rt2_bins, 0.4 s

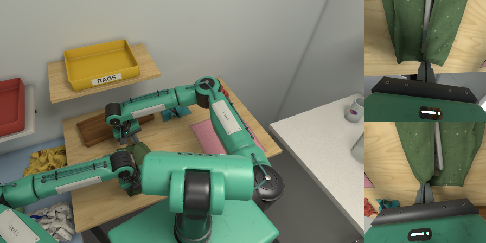R 598 -63 46, -4 -28 -96, 15 95 -28, 3. L 375 -1 38, -4 -27 -96, -15 -95 28, 2. Base. Camera -78 113 921, 57 -36 -74, -53 -85 1

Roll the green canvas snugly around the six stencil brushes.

0 130 136 130 118 129 128 244 129 135 131 117 129 128 245 128 128 128
